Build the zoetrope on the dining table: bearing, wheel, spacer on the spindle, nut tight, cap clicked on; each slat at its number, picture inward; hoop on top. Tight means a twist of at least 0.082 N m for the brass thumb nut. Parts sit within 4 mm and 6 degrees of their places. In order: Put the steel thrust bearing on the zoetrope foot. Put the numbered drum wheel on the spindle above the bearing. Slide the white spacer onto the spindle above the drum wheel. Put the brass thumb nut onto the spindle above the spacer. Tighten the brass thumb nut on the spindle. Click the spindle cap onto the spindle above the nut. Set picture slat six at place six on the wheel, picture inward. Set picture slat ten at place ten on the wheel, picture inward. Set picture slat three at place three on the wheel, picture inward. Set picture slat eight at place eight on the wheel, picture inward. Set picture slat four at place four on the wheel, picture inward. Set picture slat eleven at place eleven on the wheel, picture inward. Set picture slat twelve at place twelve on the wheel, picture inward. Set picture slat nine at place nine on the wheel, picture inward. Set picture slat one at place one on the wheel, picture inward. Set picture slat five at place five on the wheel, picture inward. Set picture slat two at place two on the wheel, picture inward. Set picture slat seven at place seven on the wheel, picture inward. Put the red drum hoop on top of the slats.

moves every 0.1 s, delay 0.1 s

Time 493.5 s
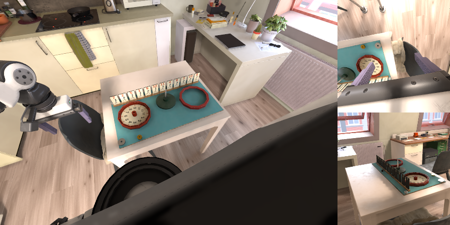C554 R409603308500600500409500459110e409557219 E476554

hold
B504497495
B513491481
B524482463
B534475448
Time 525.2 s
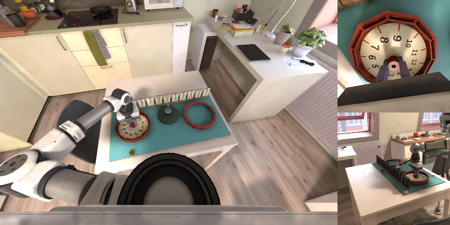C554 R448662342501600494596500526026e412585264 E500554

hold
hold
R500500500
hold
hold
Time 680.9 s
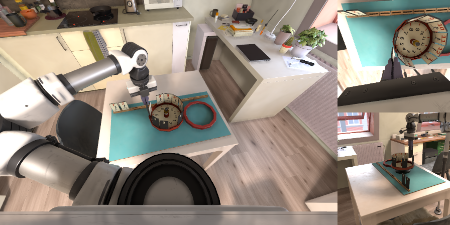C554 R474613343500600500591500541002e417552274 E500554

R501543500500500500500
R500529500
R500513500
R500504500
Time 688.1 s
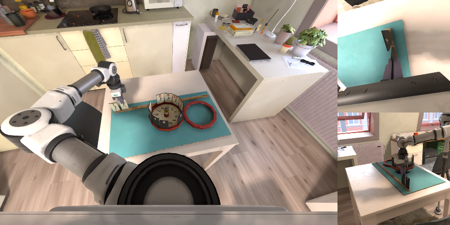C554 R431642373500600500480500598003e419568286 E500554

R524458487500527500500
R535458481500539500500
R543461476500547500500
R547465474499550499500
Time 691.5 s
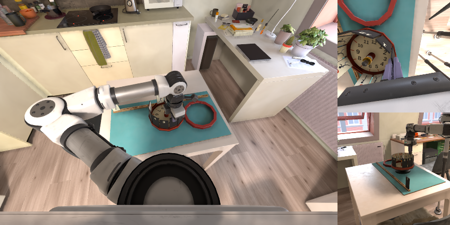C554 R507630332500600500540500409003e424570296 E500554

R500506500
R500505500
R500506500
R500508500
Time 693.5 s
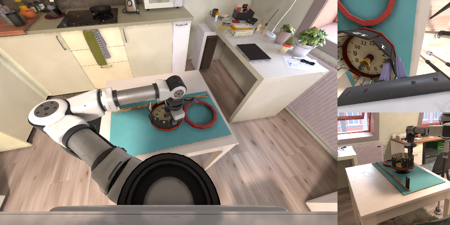C554 R507635332500600500540500408014e424572297 E500554

R500491500
R500482500
R500471500
R498465501e499485497
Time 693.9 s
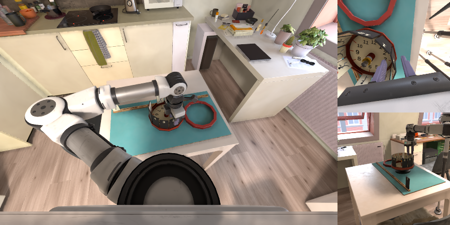C554 R507629332500600500540500408040e424570297 E500554

R490470504e496491492
R479481509500501500500e490497484
R462495517500502500500
R447505523500503500500
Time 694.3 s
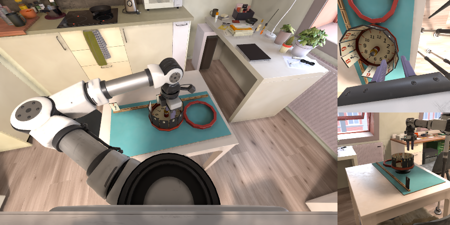C554 R501619335500600500539500408040e423566293 E500554

R439511526500504500500
R437514526500504500500
R437516527500504500500
R436516527500504501500
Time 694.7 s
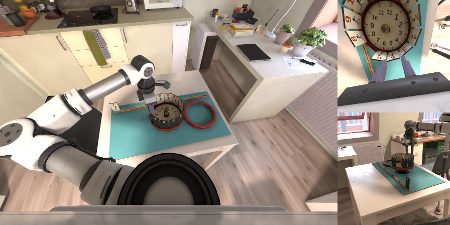C554 R475623346501600500534499406040e416570280 E500554

R436516527500504501500
R437515527501504501500
R437516527501504500500e499510499
R437516527501504501500
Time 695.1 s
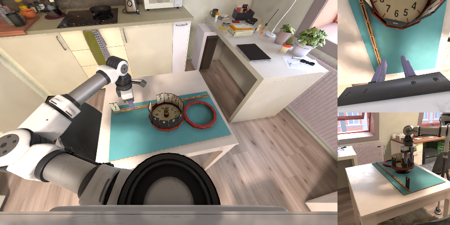C554 R448630357501600500529499404040e414573274 E500554

R438516527500504501500
R442515526500504501500
R454513521501503501500
R468511515501502501500
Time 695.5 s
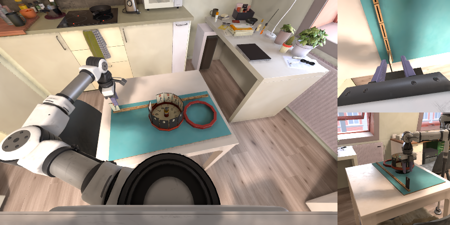C554 R423636368501600499523499403040e415576278 E500554

R483513508
R495517504
R500519501
R500518501
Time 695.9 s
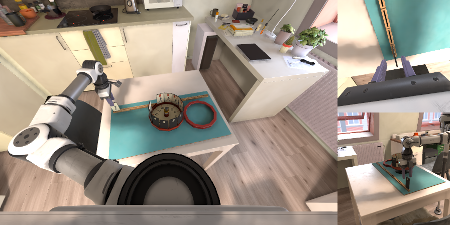C554 R417642371500600500522500402040e416579281 E500554

R500512500
R501505500500501500500
hold
hold
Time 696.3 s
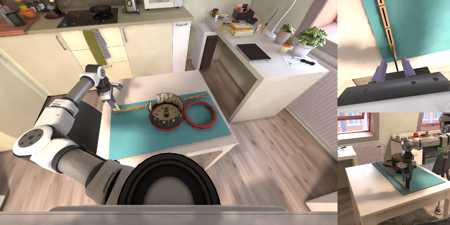C554 R417646371500600500521500402040e417581281 E500554

R501501499500500500484
R501503498500500500460
R501503499
hold
R500500500
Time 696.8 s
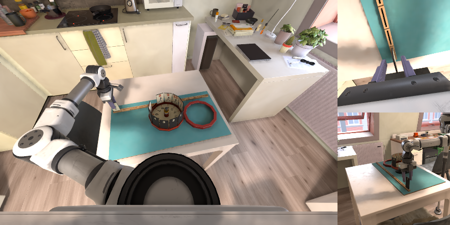C554 R417647370500600500521500402040e417582281 E500554

hold
hold
hold
hold
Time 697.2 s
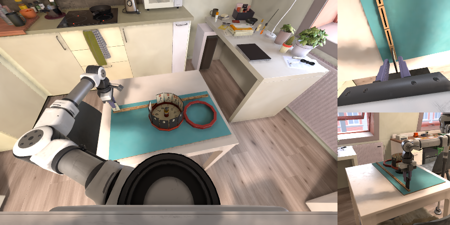C554 R417647370500600500521500402018e417582281 E500554

hold
hold
R500499499
R500493499
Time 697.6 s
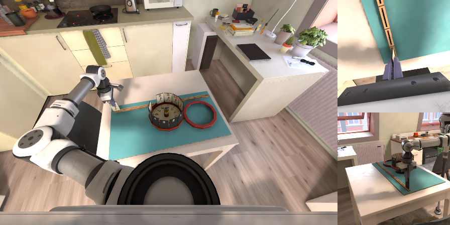C554 R417647370500600500521500402003e417582281 E500554

R501485499
R508477499499497500500
R518473499499494500500
R533470500500489500500e500490500
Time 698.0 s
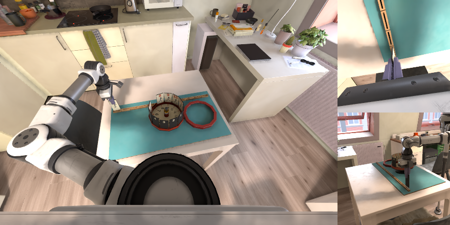C554 R419640370500600500524500403003e416579281 E500554

R547470499500484499500
R556472499500481500500
R559475499500480500500
R561479498500479500500
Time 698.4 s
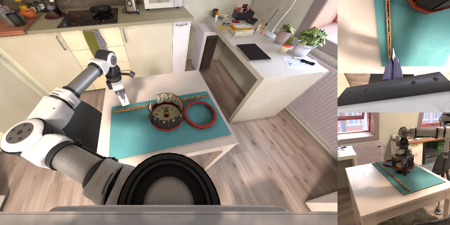C554 R439628370499600500546500411003e417574282 E500554

R561482498500478499500
R561487498500478499500
R558493498499480499500
R546504498500484500500
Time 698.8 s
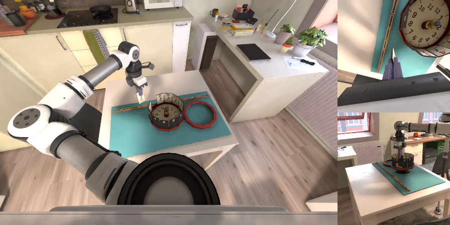C554 R465621369500600500571500430003e420569289 E500554

R532514499500488500500
R518518500500493499500
R507517500
R501510500
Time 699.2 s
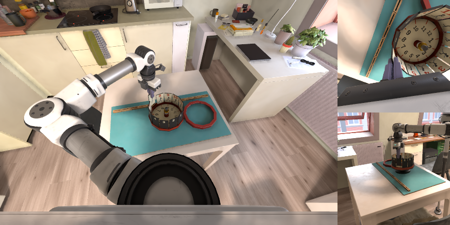C554 R477627368500600500581500441003e424570296 E500554

hold
R500500500
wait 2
R501501500
R503502500
R504503499
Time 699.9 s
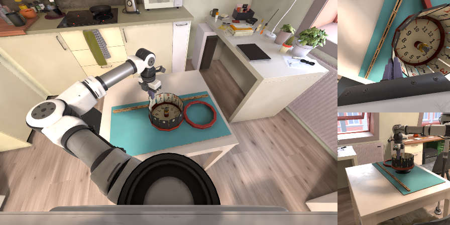C554 R477628368500600500581500441003e424571296 E500554

R503504499
R502505500
R501506500
R500506500
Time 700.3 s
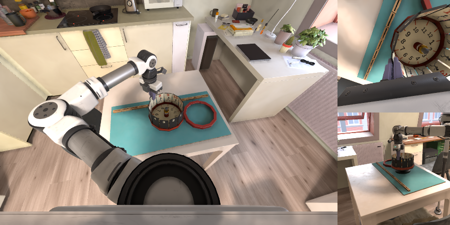C554 R479630368500600500581500441003e424572297 E500554

R500506500
R500506500
R500508500
R500510500
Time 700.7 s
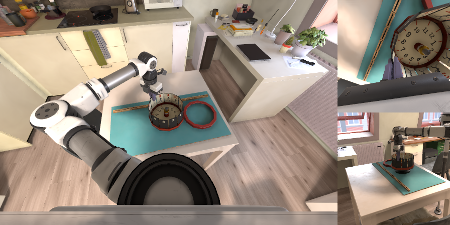C554 R479632368500600500581500441003e424573297 E500554

R500512500
R500513500
R500514500
R500515500
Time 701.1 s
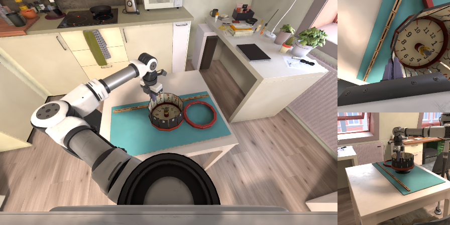C554 R479633368500600500581500441003e424574297 E500554

R500514500
R500513500
hold
hold
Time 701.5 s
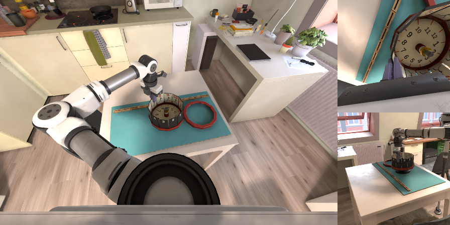C554 R479635369500600500581500441003e424575297 E500554

R500508500500500500510e500506500
R500505500500500500507e500506499
R500502500
R500499500500499500511
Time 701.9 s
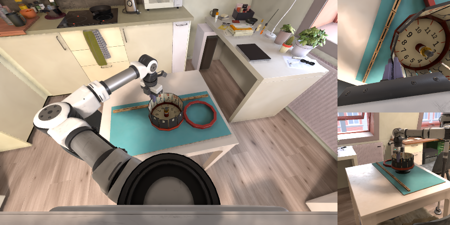C554 R479636368500600500581500441003e424577297 E500554

hold
R500499500500500500500
hold
hold
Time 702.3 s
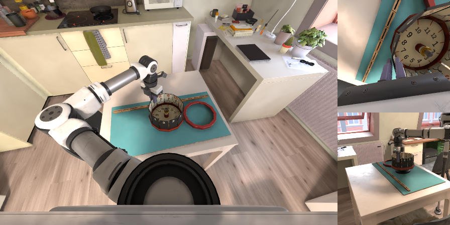C554 R479636368500600500581500441014e424577297 E500554

hold
R500498500500500500522
R500491500
R500483500
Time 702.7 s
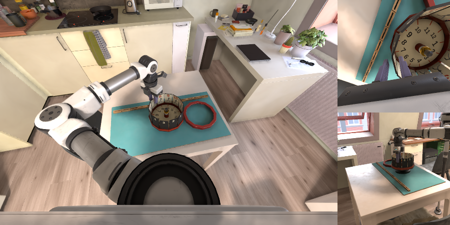C554 R479635368500600500581500441035e424576297 E500554

R500478500
R502478501500501500500
R512485503500505500500
R524491506500511500500
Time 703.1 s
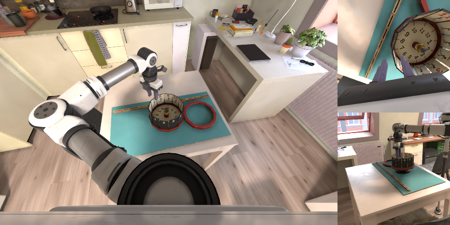C554 R480626368500600500580500440036e424572297 E500554

R541495510500518500500
R556497514500524500500
R565499516500528500500
R568501516500530500500
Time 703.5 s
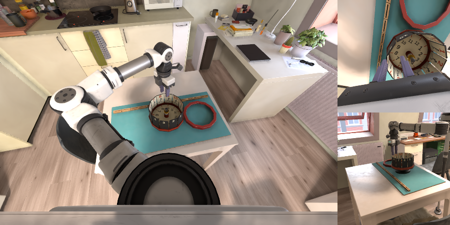C554 R499624373500600500560500420036e433570308 E500554

R569504516500530500500e547506540
R569508516500530500500
R567514516500530500500
R565521516500528499500
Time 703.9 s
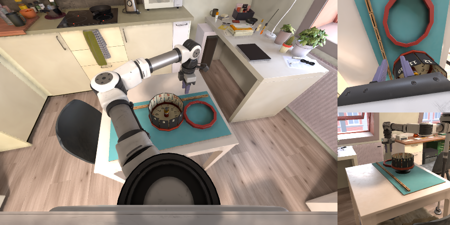C554 R528625380499600499519500402036e453570325 E500554

R559533514501526499500
R551544512501523500500
R537552509501516500500
R524554506500510499500
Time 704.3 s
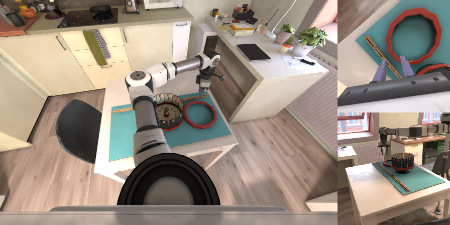C554 R552640385499600500483499402036e475577335 E500554

R511544503500505499500
R503529501501502500500
R499513501
R499504500
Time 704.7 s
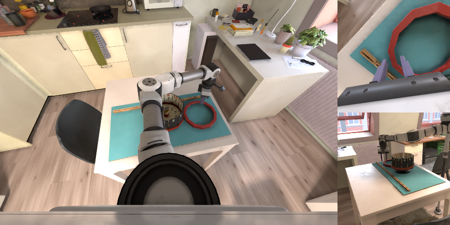C554 R557656386500600500476500403036e483585336 E500554

hold
hold
hold
R500506501
R500511502500499500500
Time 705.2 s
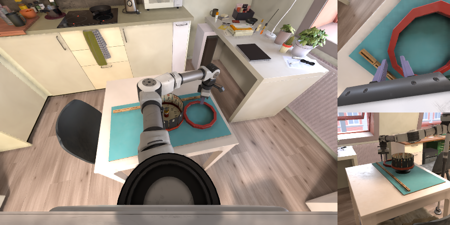C554 R556657386500600500476500403036e483586336 E500554

R500515502
R501514501500499500464
R501509500
hold
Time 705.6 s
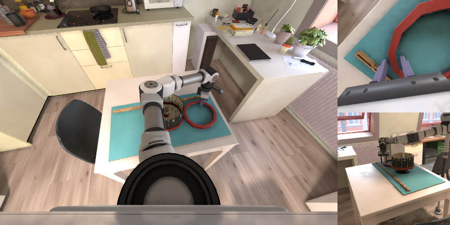C554 R557662387500600500477500403036e484588336 E500554

hold
hold
hold
hold
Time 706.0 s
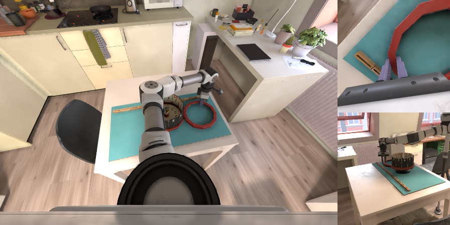C554 R557663387500600500477500403016e484589336 E500554

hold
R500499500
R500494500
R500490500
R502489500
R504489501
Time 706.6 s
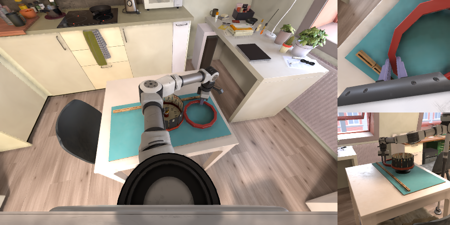C554 R557661387500600500477500403016e484588336 E500554

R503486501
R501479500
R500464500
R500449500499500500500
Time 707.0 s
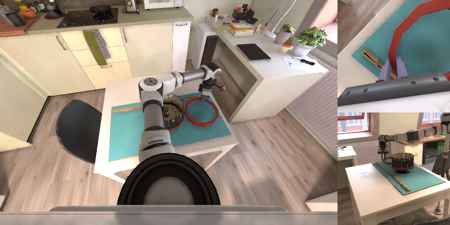C554 R558654387500600500477500403017e484585337 E500554

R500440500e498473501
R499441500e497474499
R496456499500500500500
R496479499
